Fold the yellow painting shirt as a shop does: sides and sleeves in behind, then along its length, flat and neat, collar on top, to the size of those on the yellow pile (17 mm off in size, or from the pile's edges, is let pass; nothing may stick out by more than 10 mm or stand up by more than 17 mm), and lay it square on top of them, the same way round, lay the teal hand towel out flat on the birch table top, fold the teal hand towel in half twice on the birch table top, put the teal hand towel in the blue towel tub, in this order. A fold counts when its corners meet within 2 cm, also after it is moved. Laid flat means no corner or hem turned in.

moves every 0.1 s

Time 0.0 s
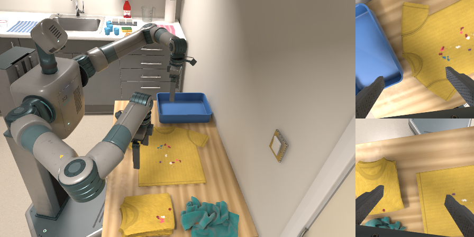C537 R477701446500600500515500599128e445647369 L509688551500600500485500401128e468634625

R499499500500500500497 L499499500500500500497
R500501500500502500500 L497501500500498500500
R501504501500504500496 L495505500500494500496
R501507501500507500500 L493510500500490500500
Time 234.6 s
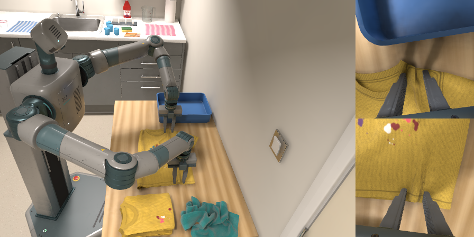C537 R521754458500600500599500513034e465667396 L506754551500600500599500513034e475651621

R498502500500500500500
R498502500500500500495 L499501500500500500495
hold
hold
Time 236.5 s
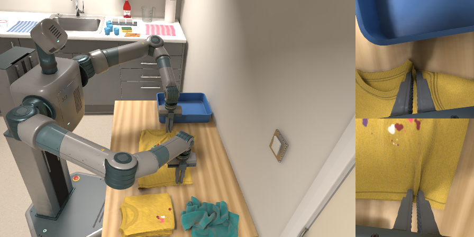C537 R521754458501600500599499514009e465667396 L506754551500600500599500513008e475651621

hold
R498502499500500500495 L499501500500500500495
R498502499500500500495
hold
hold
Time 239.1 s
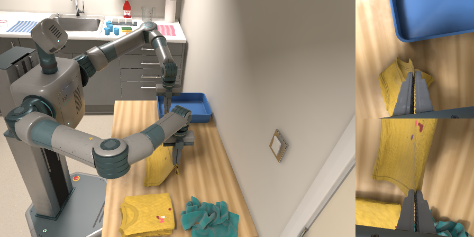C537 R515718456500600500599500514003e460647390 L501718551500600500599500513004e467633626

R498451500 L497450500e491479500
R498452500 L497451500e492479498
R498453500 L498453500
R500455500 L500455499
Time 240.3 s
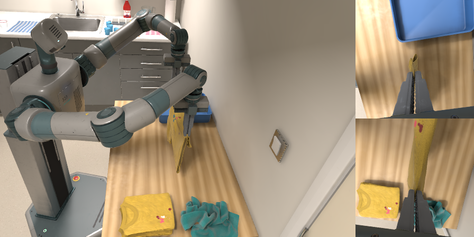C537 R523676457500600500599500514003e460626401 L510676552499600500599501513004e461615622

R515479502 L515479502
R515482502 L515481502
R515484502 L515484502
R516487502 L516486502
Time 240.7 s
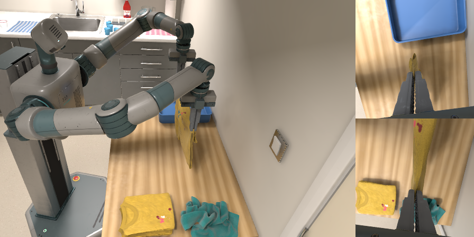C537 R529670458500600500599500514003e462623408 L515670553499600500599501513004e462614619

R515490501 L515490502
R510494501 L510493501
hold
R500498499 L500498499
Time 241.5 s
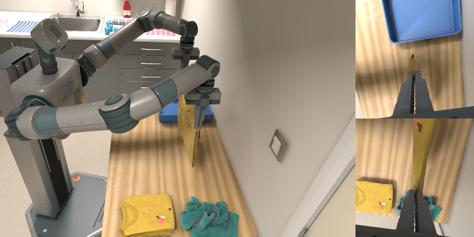C537 R533668458500600500599500514003e463622413 L519668554500600500599500513004e464613617

hold
L498499498
hold
R498499499
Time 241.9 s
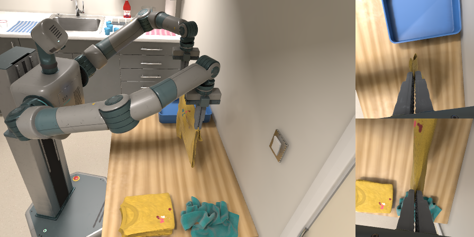C537 R533668458500600500599500514003e463622413 L519668553500600500599500513004e464613617

hold
hold
hold
hold
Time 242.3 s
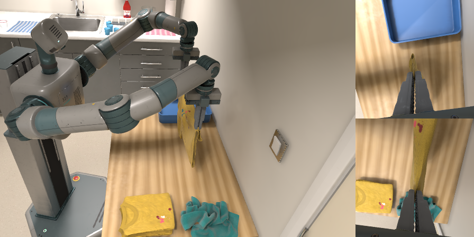C537 R533668458500600500599500514003e463622413 L519668553500600500599500513004e464613617

hold
R497503499 L497503499
R495508499 L494507499
R492512498 L491511498
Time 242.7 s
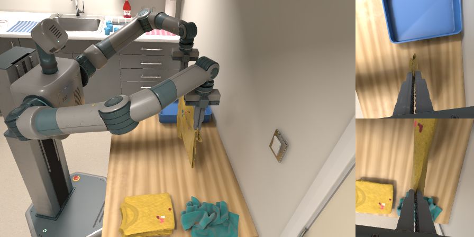C537 R532670458500600500599500514003e463623412 L518670553500600500599500513004e464614617

R490514498 L489514497
R487516497 L485516497
R483519496 L482519497e497505507
R478522496 L478521496
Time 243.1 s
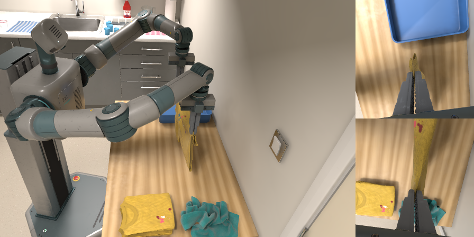C537 R528676458501600500599499514003e462625407 L513676553500600501599500513004e463616620

R474524495e493509474 L474523495
R470525494 L471524494
R469525494 L469525495
R469524495 L469524495
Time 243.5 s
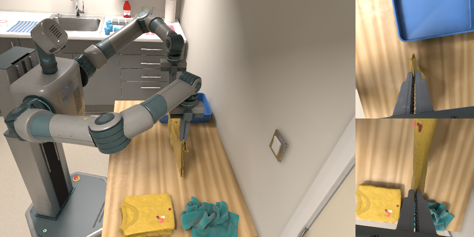C537 R518685456501600500599499514003e459628397 L504685551500600501599500513004e461618624

R470523495 L471523495
R473521495 L473520495
R475519495 L475518496
R477516496 L477516496
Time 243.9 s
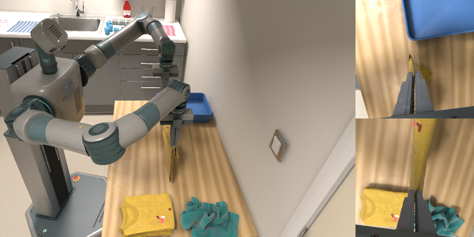C537 R509693455501600500599499514003e456632389 L495692550500600501599500513004e460620627

R477515496 L477515496
R478514496 L478515496
R478514496 L479514496e499502503
R479514496 L479514496
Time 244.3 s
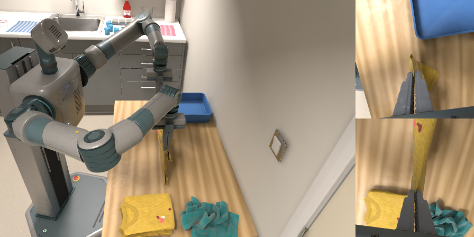C537 R502698454501600500599499514003e454634384 L488698549500600500599500513004e460622629

R479514497 L479513496
R480514497 L479513497
R480513497 L480513497
R481513497 L481514497
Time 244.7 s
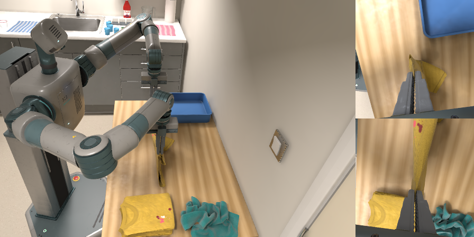C537 R495703453501600500599499514003e452637381 L481703548500600501599500513004e459623629

R481513496 L481514497
R481513496e495505491 L481513496
R481513497e495503492 L481512497
R481513497e496505493 L481512497
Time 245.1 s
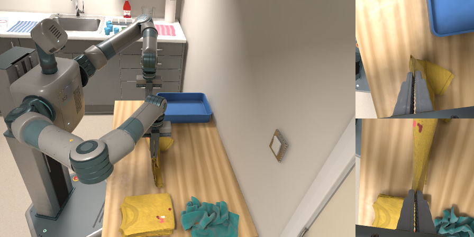C537 R489708452501600500599499514003e450638377 L475708547500600501599500513004e460624629

R483512497 L482512497
R488508498 L488508498
hold
hold
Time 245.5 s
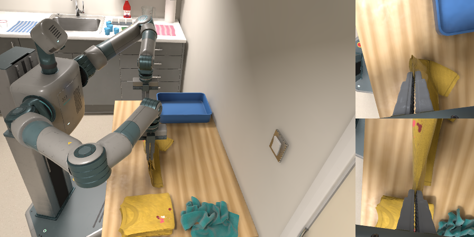C537 R486711452500600500599500514003e449640375 L471711547500600501599500513004e461625629

hold
hold
hold
hold
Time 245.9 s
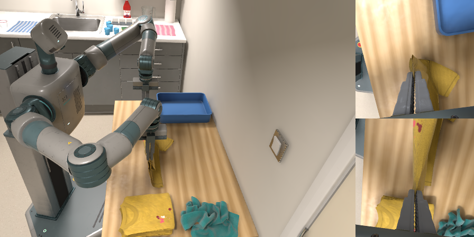C537 R486711452500600500599500514003e449640375 L471711547500600500599500513004e461625629

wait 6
R496501498 L497501500
R494504497 L496503500
R493506496 L495506500
R494507497 L496507500
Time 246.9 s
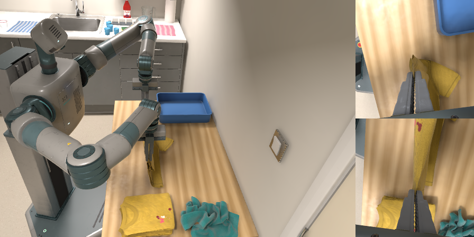C537 R484712451500600500599500514003e448640374 L470712547500600501599500513004e461626629

R497508497 L498508500e502501500
R499509498 L499509500
R502510500 L504510501
R507512501 L509511502
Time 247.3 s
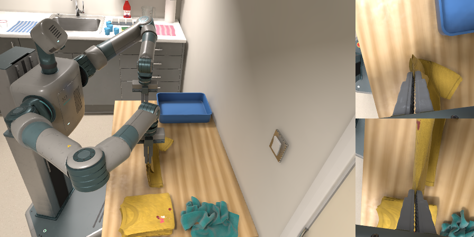C537 R484715451500600500599500514003e448642374 L470715547500600500599500513004e462627629

R514513502 L518513503
R520514503 L525514504
R522515504 L529515504
R523516504 L529516505
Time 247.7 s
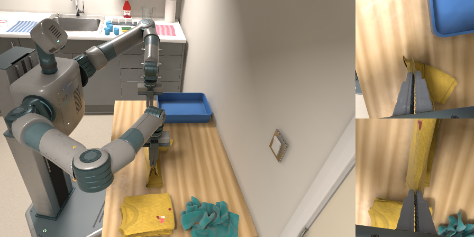C537 R490720451500600500599500514003e451646376 L478720548499600501599501513004e464631629

R522515503 L526515504
R520515502 L524515504e507509496
R518515502 L521515503e507508496
R517515503 L520515503e507508496
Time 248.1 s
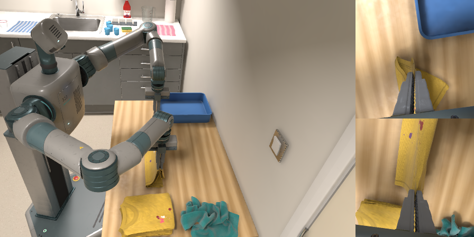C537 R498726452500600500599500514003e454650380 L487726550499600500599501513004e466635628

R518516503 L520515503500500499500e507509496
R518516503 L519516503
R517516502 L518516503
R515515502 L516515503
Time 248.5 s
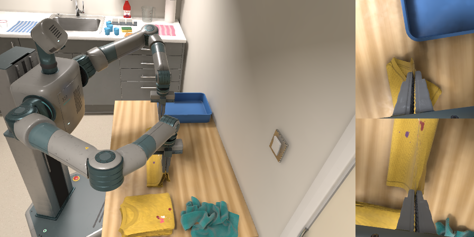C537 R504732453500600500599500514003e457653383 L494732551499600500599500513004e468638627

R510510501 L511510502
hold
hold
L499499499
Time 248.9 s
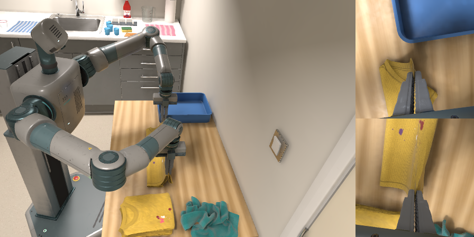C537 R507735454500600500599500514003e458655385 L498735551500600500599500513004e469639626

hold
hold
hold
hold
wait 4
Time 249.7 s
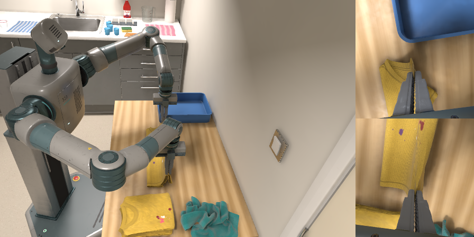C537 R507734454500600500599500514003e458655385 L498735551500600500599500513004e469639626

R496503500500501500500 L494503499
R492508500 L490507498
R491511500500502500500e499504498 L489511497500501500500
R493512500 L492512497
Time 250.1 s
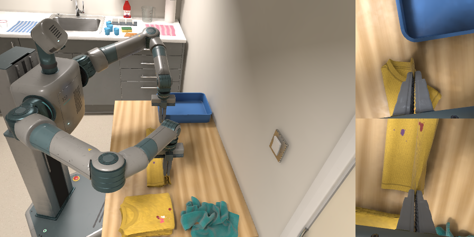C537 R505737454500600500599500512003e458656384 L495737550500600500599500512004e469641626

R499512500 L497512498
R503513500 L502513499500501500500
R507514500 L507513500
R510514500 L511513500e507506493
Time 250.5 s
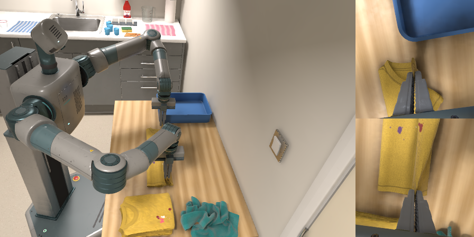C537 R507742454500600500599500512003e459658385 L496742550500600500599500511004e471643625

R513514500 L514513500e508507492
R516514501 L516514501e508507492
R518514501 L518514501
R519513501 L518513501
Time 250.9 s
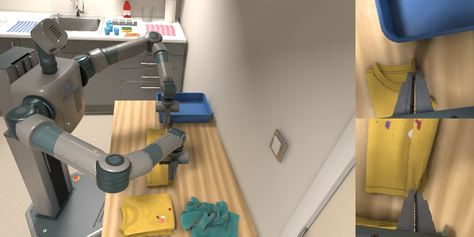C537 R512747454500600500599500512003e461662388 L502747550499600500599501511004e473645623

R517511501 L517511501
R515508501 L515508501
R513506501 L513506501
R511504501 L510504501
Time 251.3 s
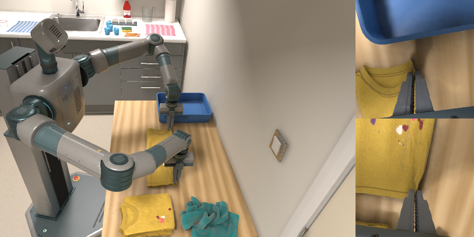C537 R518751455500600500599500512003e463664392 L508751551500600500599500511004e475648621

R507503500500500499500 L507502501
hold
hold
hold
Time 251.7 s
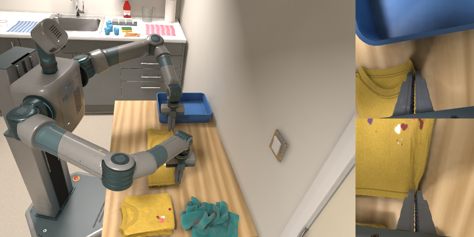C537 R519751455500600500599500512003e464665393 L509751551500600500599500511004e475649621

hold
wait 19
R500499500500500500510 L500499499500500500510
R501499500500500500516 L501499500500500500516
R502498500 L502499500
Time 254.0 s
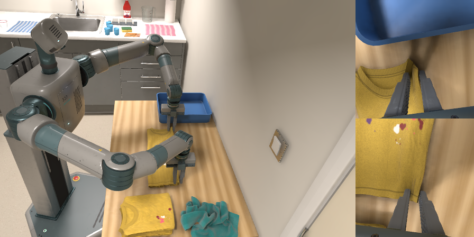C537 R520751455500600500599500512019e464665393 L510751551500600500599500511020e475649621

R503498500500500500516 L503498500500500500516
R503498500 L503498500
R504497500500500500516 L503497500500500500516
R503497500 L503497500
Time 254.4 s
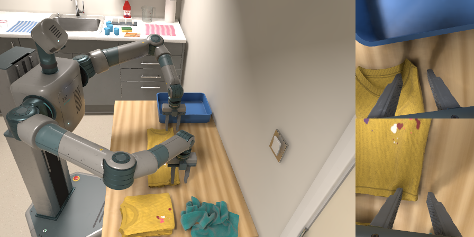C537 R521751455500600500599500512051e464665394 L511751551499600500599500511052e475649620

R503496500 L503496500
R502495500 L502495500
R500492500500500499504 L500492500500500499503
R499487501 L500487499
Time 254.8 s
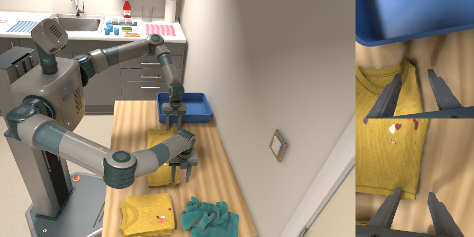C537 R522749455500600500599500512055e464664394 L512749551500600500599500511055e475648620

R499480502 L500480497500500500503
R499471503 L500471495e500484495
R499465504 L501465493
R499473503 L500472495
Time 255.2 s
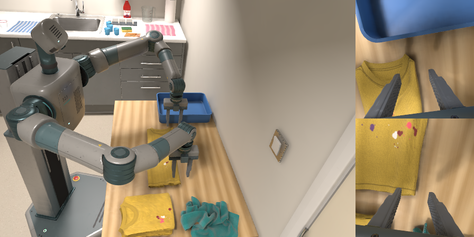C537 R522740456501600500599499512055e464660394 L512740550500600500599500511058e474643620

R499485501500500500503
hold
hold
R499499500 L499499499
